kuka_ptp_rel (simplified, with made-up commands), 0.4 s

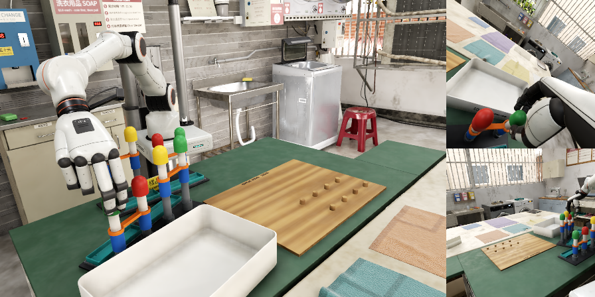R joints 36 45 56 16 58 -68, 768 -370 995, 6 1 -100, 100 4 6, 34, tips 22 37 177, 34 92 178, 9 93 178, -14 61 79, -32 59 72. Torso joints 477. Base. Camera 1417 -451 1317, -82 46 -34, 50 86 -6

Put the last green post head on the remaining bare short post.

PTP_REL {A1 1.17, A2 -2.90, A3 -4.00, A4 -4.45, A5 7.88, A6 0.63}
GRIP(64.4)
SET_thumb({thumb_x -0.1, thumb_y -15.3, thumb_z 0.1})
SET_index({index_x 0.1, index_y 17.4, index_z 0.1})
SET_middle({middle_x 0.0, middle_y 16.4, middle_z 0.1})
SET_ring({ring_x 0.2, ring_y -3.7, ring_z 6.6})
SET_little({little_x 0.3, little_y -2.8, little_z 6.1})
